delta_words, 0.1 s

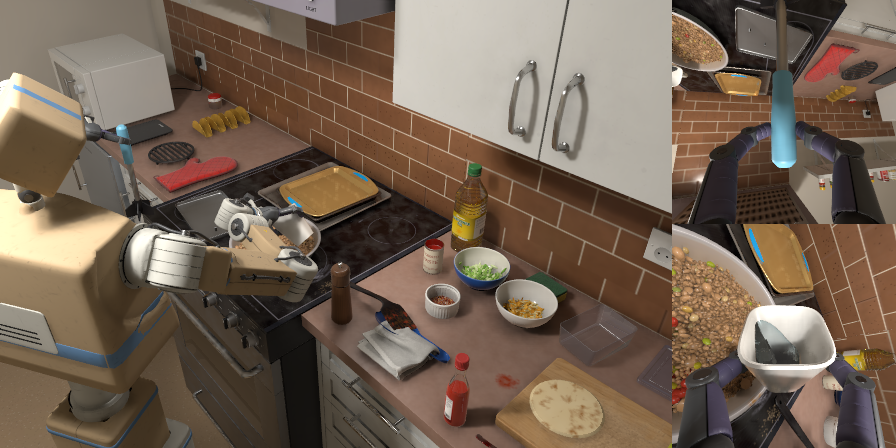R -153 896 1345, 54 55 64, 71 -71 1, 62, tips 0 -39 146, 0 40 146. L -599 666 1431, 48 57 67, -81 0 59, 22, tips 0 19 145, 0 -19 146. Base. Camera 1946, -2 56 83, 100 3 0

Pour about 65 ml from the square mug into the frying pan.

R left 2 down 1 tipnear 2 tipright 3 close 14t500536488i500450480 L right 0 close 15t500471485i500544472 B500500500
